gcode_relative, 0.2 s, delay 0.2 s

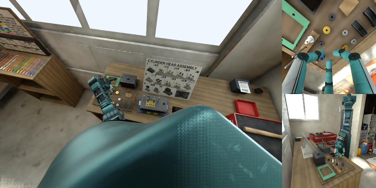R 586 -107 958, -1 0 -100, -76 65 1, 27, tips 0 -22 153, 19 11 152, -19 11 153. Base. Head -39 61. Camera 80 -41 1714, 37 -30 -88, -63 -77 0

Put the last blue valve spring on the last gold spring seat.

G91 G1 X9.0 Y10.5 Z-7.3 A0.1 B0.2 C2.3 S27.3
